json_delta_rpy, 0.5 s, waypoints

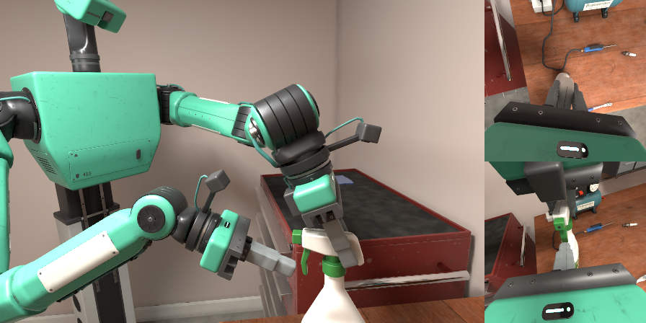R 730 -40 210, 76 50 -42, 55 -84 0, 0. L 807 -2 242, 36 19 -91, 43 -90 -2, 24. Camera 954 -383 468, -64 73 -22, 76 65 -5

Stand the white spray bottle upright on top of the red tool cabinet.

{"right": {"position": {"x": 23.4, "y": 10.5, "z": 2.4}}, "left": {"position": {"x": -3.8, "y": -1.8, "z": -2.3}, "rotation": {"roll": -0.3, "pitch": 0.4, "yaw": 0.0}, "grip": 0.00}}
